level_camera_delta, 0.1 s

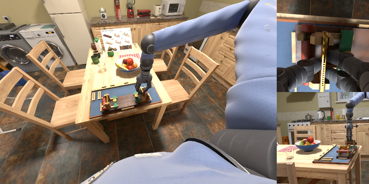R 32 551 485, -6 100 -1, -96 -6 -26, 2, tips 0 -12 177, 15 12 178, -15 13 178. Base. Camera 672, 0 76 65, 100 0 0

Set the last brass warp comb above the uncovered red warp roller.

R500501499500500500503t500498500i500503500m500503500
